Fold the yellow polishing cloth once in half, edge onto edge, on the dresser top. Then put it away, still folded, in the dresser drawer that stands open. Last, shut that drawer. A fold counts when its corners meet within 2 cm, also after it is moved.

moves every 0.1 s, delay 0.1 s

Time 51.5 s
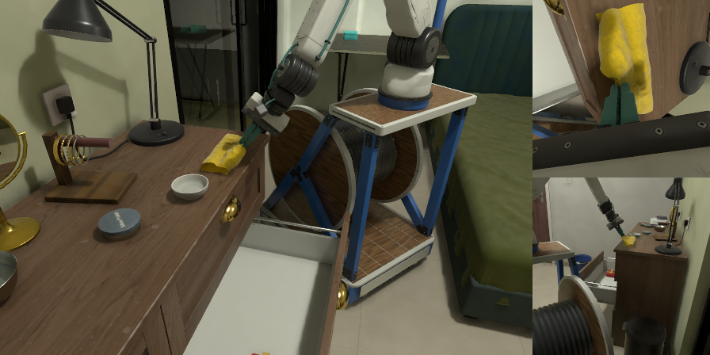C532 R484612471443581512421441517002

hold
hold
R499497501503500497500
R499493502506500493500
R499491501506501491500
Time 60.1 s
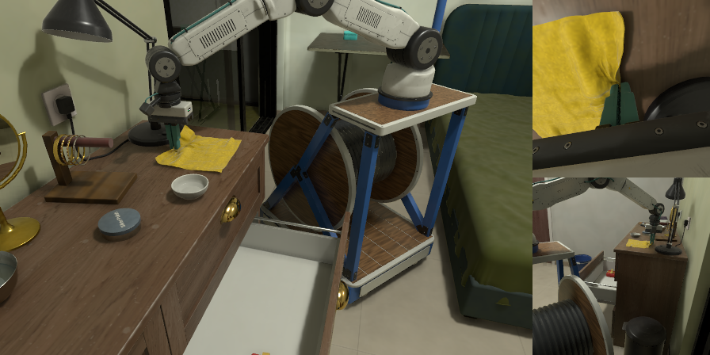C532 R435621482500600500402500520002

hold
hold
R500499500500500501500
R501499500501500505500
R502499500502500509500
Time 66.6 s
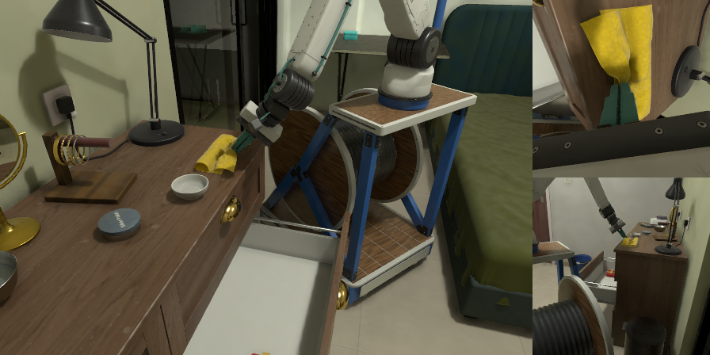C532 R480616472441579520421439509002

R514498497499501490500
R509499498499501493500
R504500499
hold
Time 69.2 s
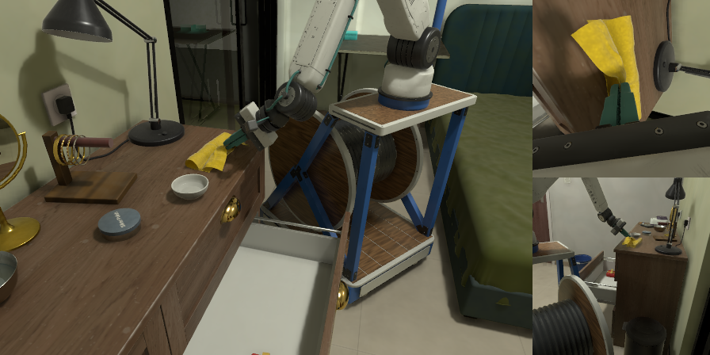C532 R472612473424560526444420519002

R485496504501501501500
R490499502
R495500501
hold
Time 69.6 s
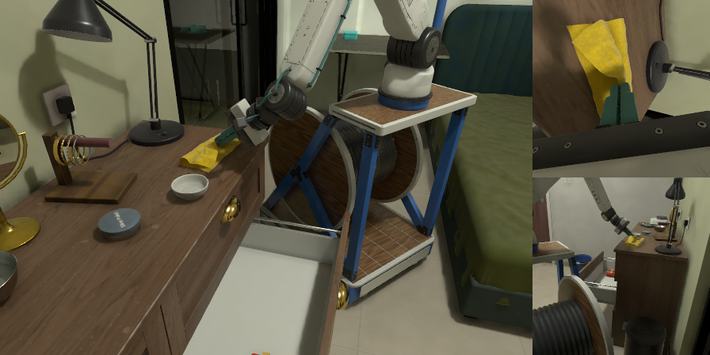C532 R467611474424559527444419519002

hold
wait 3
R500500500
R501504499499500499500
R502508499499500498500
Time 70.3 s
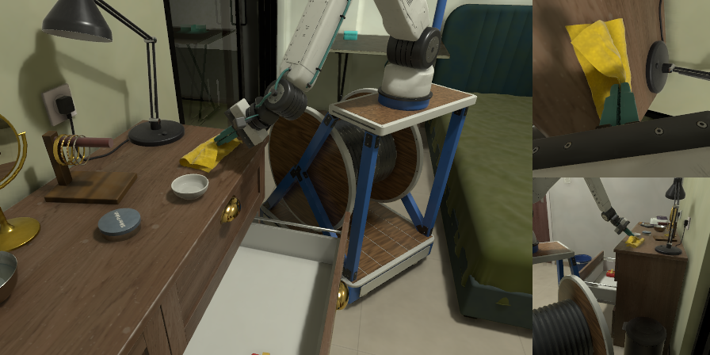C532 R467612473424559527444420520002

R502512499499500497500
R503515498499500497500
R503514498499500497500
R503510499499500498500
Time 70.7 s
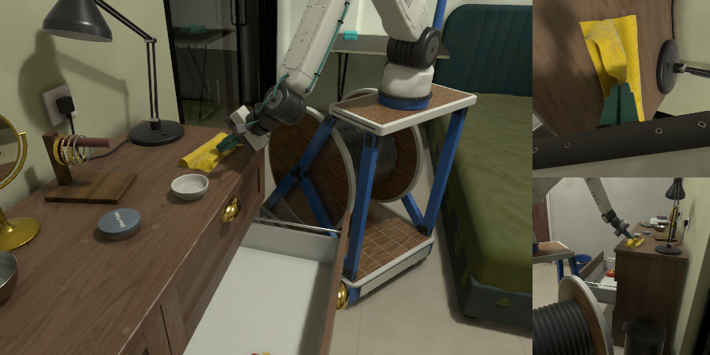C532 R468618473427563526440422521002

R501505500499500499500
hold
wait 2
R500500500500500500511
hold
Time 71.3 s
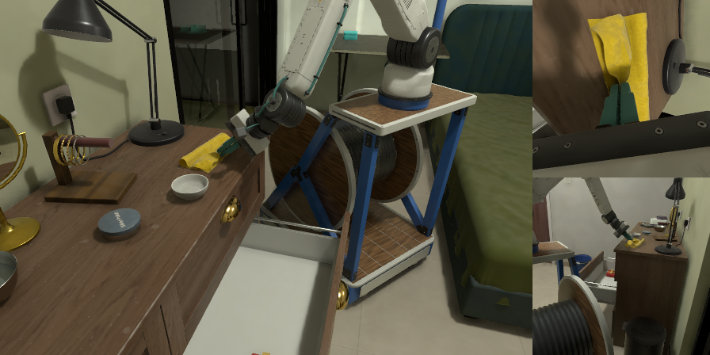C532 R469619473428564525439423521002

hold
hold
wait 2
R502498500
R504494499
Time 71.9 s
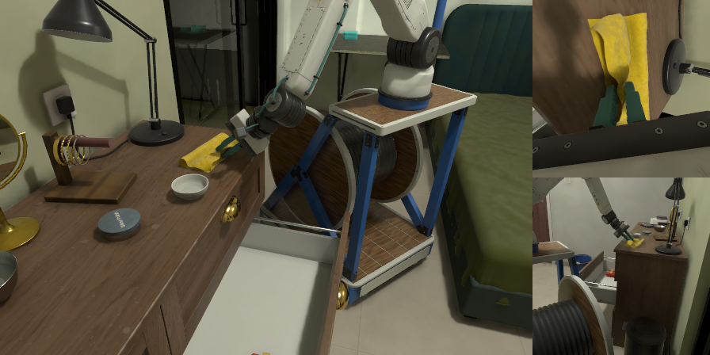C532 R469619473428564525440423521013

R506490499500500499500
R507487500499500497500
R505487505497500494500
R502490511496501489500
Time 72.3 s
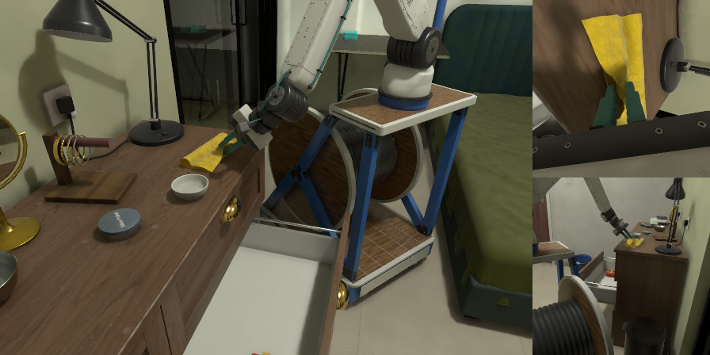C532 R471615473430567525437426522013

R500492515495501485500
R499492515494501484500
R498492516494501485500
R499492516494501485500
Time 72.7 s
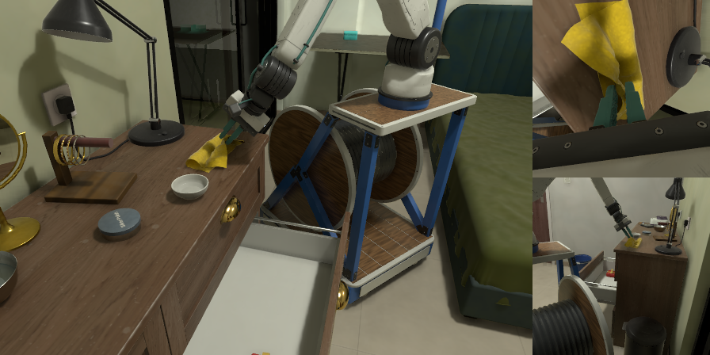C532 R471611479447582520423443528013

R499492516494501484500
R499492515494501484500
R500492515494501484500
R500491515493501484500
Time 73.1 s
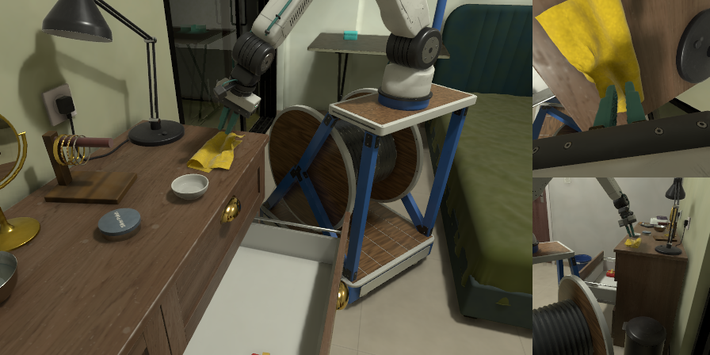C532 R471608486468594513412466534013

R500491516493501485500
R499491515494500485500
R499491513495500486500
R500494511496501489500
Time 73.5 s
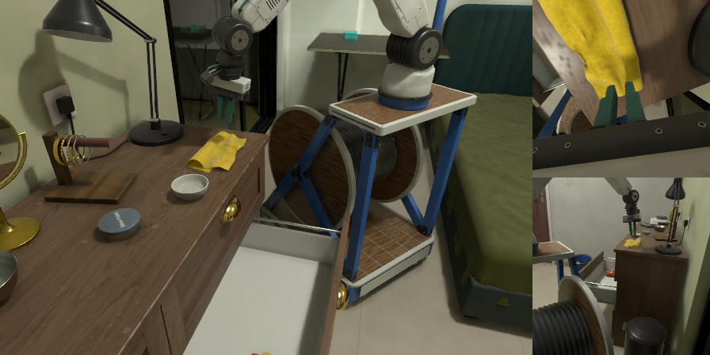C532 R470603493491600503408490537013

R501496507497500493500
R500498502499500497500
hold
R500500500
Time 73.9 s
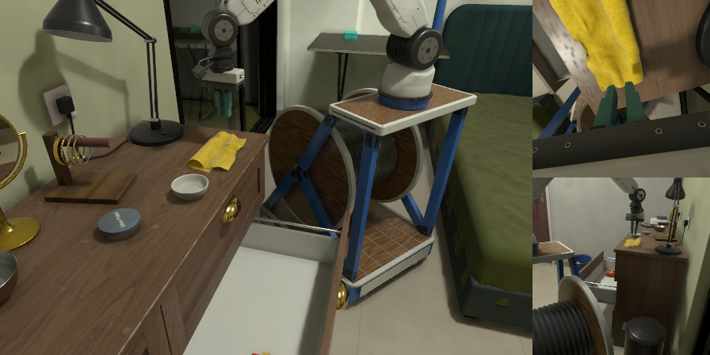C532 R470602495500600500407500537013

hold
R501501498500499500508
R502503494
R504507487500497500500
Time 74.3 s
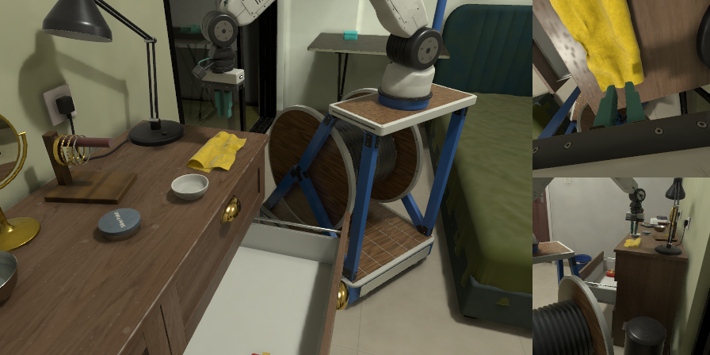C532 R471603494500600500407500537013

R506511479500495500500
R509515470500494500500
R511519463500492500500
R511520462500492500500
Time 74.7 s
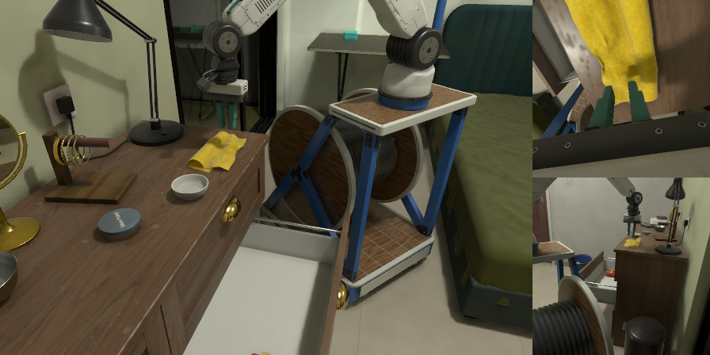C532 R474609481500600500404500527021

R510518466500493500500
R508516474499494500500
R505516483499496500500
R503514491500498500500
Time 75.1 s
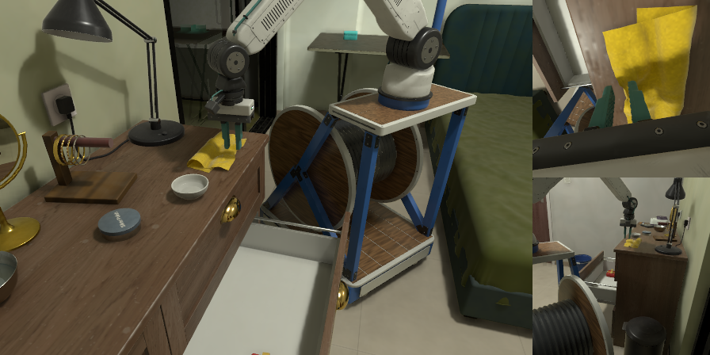C532 R478617470500600500402500519021

R502513495500499500500
R500512498
R500511499
R500507500
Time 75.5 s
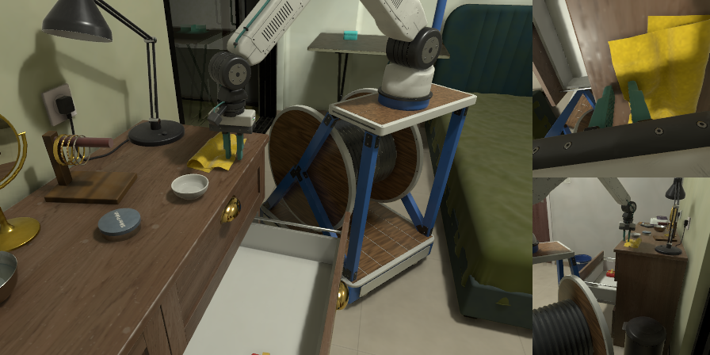C532 R478623468500600500402500518021

hold
R500501500
hold
hold
R500501500500500500479
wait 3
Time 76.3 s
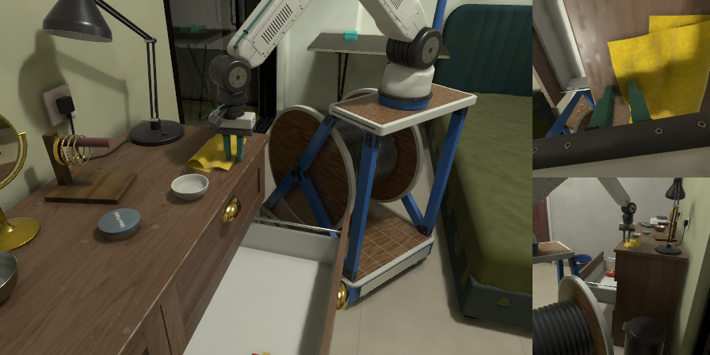C532 R478623468500600500402500518002

hold
hold
R501502501501500502500
R501499501501500507500
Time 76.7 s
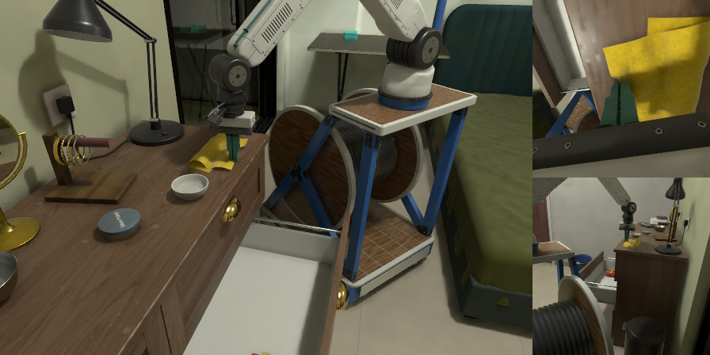C532 R478622468498600500402498518001

R501496501502500512500
R501493500504500516500
R500491500504501517500
R499491500504502517500
